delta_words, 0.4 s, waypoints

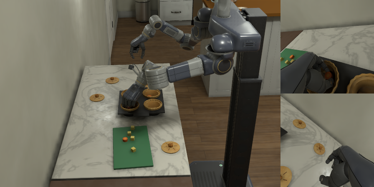R -45 869 1985, 0 100 0, -100 0 0, 21, tips 15 21 125, 16 72 125, 6 43 74, -10 40 66, -21 39 60. L -99 986 1605, -16 97 15, 68 0 74, 8, tips 15 -31 124, 16 -63 125, 7 -44 64, -10 -43 57, -22 -41 52. Base. Camera 1021, -2 49 87, 100 3 0

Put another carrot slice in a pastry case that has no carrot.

R close 1t500500500i500500500m500500500l500500500 L right 0 open 1t500502500i500499500m500500500r500501500l500500501 B500500500
